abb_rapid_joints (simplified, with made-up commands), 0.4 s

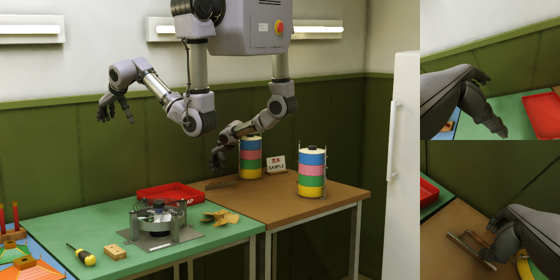R joints -8 5 74 -9 -31 23, 401 -335 79, 0 1 -100, 97 -25 0, 46, tips 15 16 125, 23 77 126, 5 78 126, -14 78 122, -35 78 110. L joints -5 -4 132 12 -87 10, 423 195 381, 4 -34 -94, -100 -3 -3, 96, tips 15 12 123, 26 -105 124, 5 -106 125, -16 -106 122, -40 -102 103. Torso joints 783. Base. Camera -986 1355 664, 63 -75 -20, -76 -65 -1
T_ROB_R: MoveAbsJ [-8.1,5.1,74.3,-9.1,-31.0,23.2], v10, fine, tool0;
T_ROB_R: g_MoveTo 46.1;
T_ROB_R: Set_thumb [15.2,16.2,124.7];
T_ROB_R: Set_index [23.2,76.9,125.6];
T_ROB_R: Set_middle [5.0,77.7,125.8];
T_ROB_R: Set_ring [-13.5,77.8,121.7];
T_ROB_R: Set_little [-34.5,77.9,109.7];
T_ROB_L: MoveAbsJ [-5.4,-4.0,132.1,11.9,-86.6,9.8], v10, fine, tool0;
T_ROB_L: g_MoveTo 96.0;
T_ROB_L: Set_thumb [15.0,12.0,123.1];
T_ROB_L: Set_index [25.9,-105.4,124.4];
T_ROB_L: Set_middle [5.0,-106.2,125.3];
T_ROB_L: Set_ring [-16.1,-106.3,121.7];
T_ROB_L: Set_little [-39.7,-102.0,103.2];
Set_torso [782.6];
Set_base [0.0,0.0,0.0];

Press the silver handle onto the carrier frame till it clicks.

T_ROB_R: MoveAbsJ [-4.6,3.8,65.7,-20.1,-27.7,37.2], v150, fine, tool0;
T_ROB_R: g_MoveTo 46.3;
T_ROB_R: Set_thumb [15.2,16.0,124.7];
T_ROB_R: Set_index [23.5,76.0,125.6];
T_ROB_R: Set_middle [5.0,76.9,125.8];
T_ROB_R: Set_ring [-13.4,77.9,121.7];
T_ROB_R: Set_little [-34.7,78.0,109.7];
T_ROB_L: MoveAbsJ [-5.4,-4.0,132.1,12.0,-86.6,9.9], v10, fine, tool0;
Set_base [-0.1,-0.1,0.0];
